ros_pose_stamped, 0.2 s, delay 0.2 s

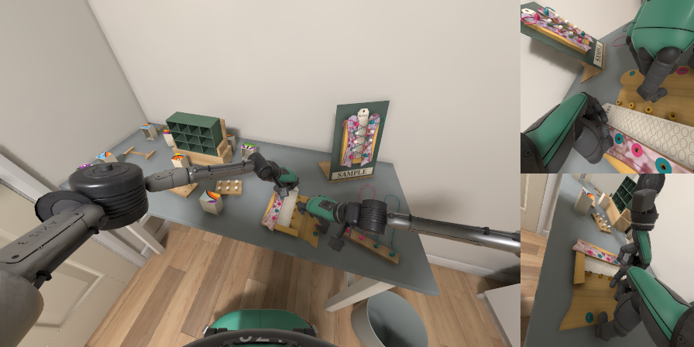R 405 -164 11, 11 4 -99, 75 65 11, 32, tips 15 14 109, 16 79 109, 6 43 74, -10 40 66, -21 39 59. L 533 -100 2, 5 -2 -100, -50 87 -5, 0, tips 16 -38 101, 19 -57 104, 6 -43 72, -10 -40 64, -22 -40 59. Base. Head 0 41. Camera 116 1 538, 70 0 -72, 0 -100 0
right_pose: {position: {x: 0.4052, y: -0.1638, z: 0.0107}, orientation: {x: 0.414, y: 0.908, z: 0.039, w: 0.042}}
right_gripper: {position: 0.0320}
right_thumb: {thumb_x: 0.0153, thumb_y: 0.0143, thumb_z: 0.1087}
right_index: {index_x: 0.0159, index_y: 0.0791, index_z: 0.1093}
right_middle: {middle_x: 0.0064, middle_y: 0.0434, middle_z: 0.0741}
right_ring: {ring_x: -0.0100, ring_y: 0.0400, ring_z: 0.0659}
right_little: {little_x: -0.0211, little_y: 0.0390, little_z: 0.0593}
left_pose: {position: {x: 0.5333, y: -0.0999, z: 0.0021}, orientation: {x: -0.257, y: 0.966, z: -0.017, w: 0.023}}
left_gripper: {position: 0.0000}
left_thumb: {thumb_x: 0.0156, thumb_y: -0.0377, thumb_z: 0.1006}
left_index: {index_x: 0.0190, index_y: -0.0568, index_z: 0.1041}
left_middle: {middle_x: 0.0063, middle_y: -0.0434, middle_z: 0.0725}
left_ring: {ring_x: -0.0098, ring_y: -0.0403, ring_z: 0.0643}
left_little: {little_x: -0.0216, little_y: -0.0397, little_z: 0.0585}
base: {forward: 0.0000, left: 0.0000, turn_left: 0.000}
head: {pan: 0.000, tilt: 0.720}

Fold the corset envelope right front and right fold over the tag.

right_pose: {position: {x: 0.4016, y: -0.1798, z: -0.0018}, orientation: {x: 0.415, y: 0.909, z: 0.030, w: 0.035}}
right_gripper: {position: 0.0322}
right_thumb: {thumb_x: 0.0155, thumb_y: 0.0145, thumb_z: 0.1083}
right_index: {index_x: 0.0158, index_y: 0.0796, index_z: 0.1097}
right_middle: {middle_x: 0.0065, middle_y: 0.0434, middle_z: 0.0742}
right_ring: {ring_x: -0.0100, ring_y: 0.0400, ring_z: 0.0660}
right_little: {little_x: -0.0216, little_y: 0.0390, little_z: 0.0593}
left_pose: {position: {x: 0.5318, y: -0.0958, z: -0.0210}, orientation: {x: -0.258, y: 0.966, z: -0.016, w: 0.020}}
left_gripper: {position: 0.0031}
left_thumb: {thumb_x: 0.0178, thumb_y: -0.0335, thumb_z: 0.1058}
left_index: {index_x: 0.0177, index_y: -0.0600, index_z: 0.1076}
left_middle: {middle_x: 0.0058, middle_y: -0.0435, middle_z: 0.0717}
left_ring: {ring_x: -0.0099, ring_y: -0.0401, ring_z: 0.0636}
left_little: {little_x: -0.0214, little_y: -0.0397, little_z: 0.0587}
base: {forward: 0.0000, left: -0.0001, turn_left: 0.000}
